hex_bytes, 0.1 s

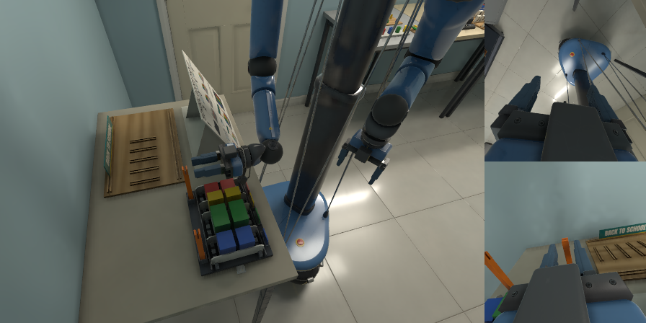R -112 585 484, -96 0 -29, -29 0 96, 34. L 360 608 503, 0 100 0, -74 0 67, 94. Base. Camera 762, 2 76 66, 100 -3 0

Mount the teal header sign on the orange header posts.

8198087D68017DD82CA2E800800800800800800014800800800
